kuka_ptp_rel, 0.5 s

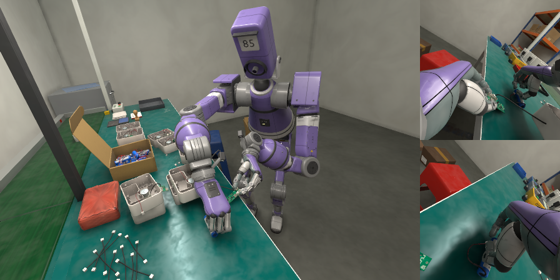R joints 126 10 -81 48 85 -54 -19, 746 14 13, 14 -7 -99, 60 80 3, 3, tips 17 34 106, 18 60 108, 6 43 74, -10 40 66. L joints 62 9 -48 122 -38 -89 127, 585 19 28, 83 -42 -37, -45 -89 1, 7, tips 16 -42 124, 15 -75 126, 5 -54 123, -10 -40 66. Torso joints 196. Camera 1087 201 479, -79 -42 -45, -42 90 -9

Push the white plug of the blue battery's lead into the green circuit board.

R: PTP_REL {A1 0.86, A2 5.41, A3 -6.59, A4 16.62, A5 -18.02, A6 6.53, A7 13.89}
L: GRIP(0.0)
